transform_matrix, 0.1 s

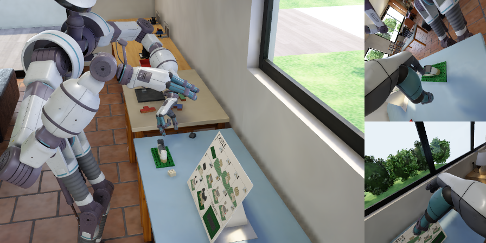R 574 -440 630, 49 63 -60, 85 -52 14, 119, tips 21 -14 152, 30 130 154, 6 130 155. L 423 216 113, 33 -25 -91, 56 83 -2, 46, tips 21 -13 153, 21 -103 155, 8 -55 93. Base. Camera 771 -1630 1135, -13 88 -46, 99 15 0
right matrix: 0.223 0.845 0.485 0.574 0.579 -0.515 0.631 -0.440 0.784 0.140 -0.605 0.630; gripper: 0.119; thumb: 0.021 -0.014 0.152; index: 0.030 0.130 0.154; middle: 0.006 0.130 0.155
left matrix: -0.758 0.565 0.326 0.423 0.508 0.825 -0.248 0.216 -0.409 -0.022 -0.912 0.113; gripper: 0.046; thumb: 0.021 -0.013 0.153; index: 0.021 -0.103 0.155; middle: 0.008 -0.055 0.093
base: 0.000 0.000 0.000

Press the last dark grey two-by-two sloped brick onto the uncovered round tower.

right matrix: 0.224 0.846 0.485 0.574 0.579 -0.515 0.631 -0.440 0.784 0.140 -0.605 0.630
left matrix: -0.844 0.435 0.313 0.434 0.400 0.900 -0.174 0.231 -0.357 -0.021 -0.934 0.108; middle: 0.009 -0.055 0.092
